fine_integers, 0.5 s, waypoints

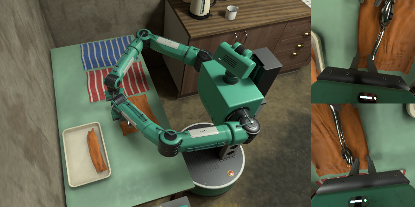R 633 -251 842, 0 2 -100, 100 -2 0, 23. L 625 -112 843, -1 -4 -100, -100 2 1, 24. Base. Camera 721 729 2139, -20 -56 -80, -95 31 2
63311,-25098,84187,-22309,-21879,-227,2308,62480,-11169,84298,21736,-22152,324,2355,0,0,0

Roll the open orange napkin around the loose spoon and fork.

64326,-25125,81329,-22310,-21875,-264,2308,63422,-11182,81423,21750,-22150,357,2355,-8,13,1
